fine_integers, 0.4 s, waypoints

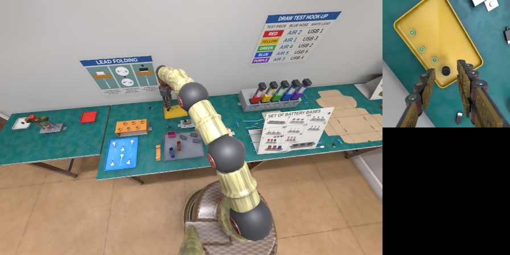R 742 366 96, -1 0 -100, -94 34 1, 36. Base. Camera 49 197 930, 51 0 -86, 1 -100 0
74193,36556,9619,18022,-25632,-56,3621,0,0,0

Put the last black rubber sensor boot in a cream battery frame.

74867,37904,6247,20218,-24077,-67,3622,18,21,0
